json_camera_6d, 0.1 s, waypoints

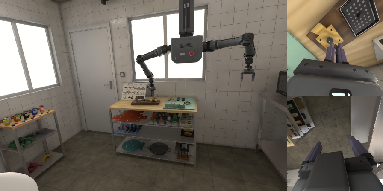R 1142 -167 1610, 7 97 25, 94 2 -33, 94. L 129 -11 2115, 7 97 24, -51 -18 84, 11. Base. Camera 655, -7 -97 -25
{"right": {"position": [1.142, -0.167, 1.610], "rotation": [0.324, -0.259, 0.910, 0.943, 0.018, -0.331], "gripper": 0.094}, "left": {"position": [0.129, -0.011, 2.115], "rotation": [-0.859, 0.179, -0.479, -0.507, -0.175, 0.844], "gripper": 0.011}, "base": [0.000, 0.000, 0.000]}

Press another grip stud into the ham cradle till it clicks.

{"right": {"position": [1.142, -0.167, 1.611], "rotation": [0.324, -0.259, 0.910, 0.943, 0.018, -0.331], "gripper": 0.094}, "left": {"position": [0.120, 0.008, 2.134], "rotation": [-0.823, 0.193, -0.535, -0.565, -0.169, 0.808], "gripper": 0.000}, "base": [0.000, -0.001, 0.000]}
